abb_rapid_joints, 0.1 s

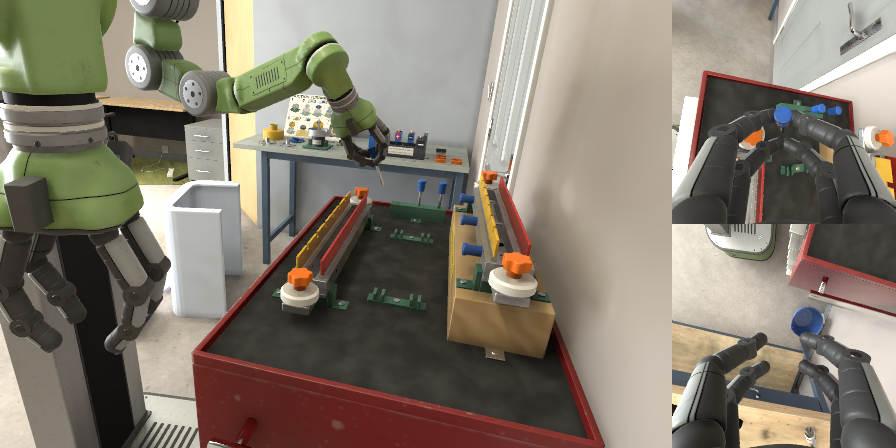R joints 49 -14 91 37 117 151 60, 359 -519 1099, -1 0 -100, 99 14 -1, 35, tips 19 -26 147, 18 26 147, -18 25 147, -18 -25 147. L joints -23 -17 80 49 103 119 -27, 566 148 1111, 42 46 -78, 90 -12 41, 9, tips 18 11 145, 18 -14 145, -18 -5 145, -18 5 145. Torso joints 843. Base. Camera 583 -791 1315, -9 92 -37, 99 12 5
T_ROB_R: MoveAbsJ [49.1,-14.3,91.0,36.9,117.3,150.9,60.2], vmax, fine, tool0;
T_ROB_R: g_MoveTo 35.4;
T_ROB_R: Set_thumb [18.9,-25.7,147.1];
T_ROB_R: Set_index [18.4,25.7,147.1];
T_ROB_R: Set_middle [-18.4,25.2,147.0];
T_ROB_R: Set_ring [-18.4,-25.3,146.8];
T_ROB_L: MoveAbsJ [-23.3,-16.8,80.2,49.3,103.2,119.1,-27.0], vmax, fine, tool0;
T_ROB_L: g_MoveTo 8.6;
T_ROB_L: Set_thumb [18.1,10.9,145.2];
T_ROB_L: Set_index [18.4,-13.8,145.5];
T_ROB_L: Set_middle [-18.4,-4.7,144.9];
T_ROB_L: Set_ring [-18.4,4.5,145.1];
Set_torso [842.9];
Set_base [0.0,0.0,0.0];

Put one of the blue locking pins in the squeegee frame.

T_ROB_R: MoveAbsJ [49.1,-14.3,91.0,37.0,117.4,150.8,60.2], vmax, fine, tool0;
T_ROB_R: g_MoveTo 35.5;
T_ROB_R: Set_thumb [18.9,-25.8,147.1];
T_ROB_R: Set_index [18.4,25.8,147.1];
T_ROB_R: Set_middle [-18.4,25.3,147.0];
T_ROB_R: Set_ring [-18.4,-25.8,146.7];
T_ROB_L: MoveAbsJ [-25.1,-22.7,81.1,56.8,103.9,120.7,-18.6], vmax, fine, tool0;
T_ROB_L: g_MoveTo 0.0;
T_ROB_L: Set_thumb [18.2,-15.4,128.9];
T_ROB_L: Set_index [18.4,23.6,121.0];
T_ROB_L: Set_middle [-18.4,30.3,117.9];
T_ROB_L: Set_ring [-18.4,-31.4,118.1];
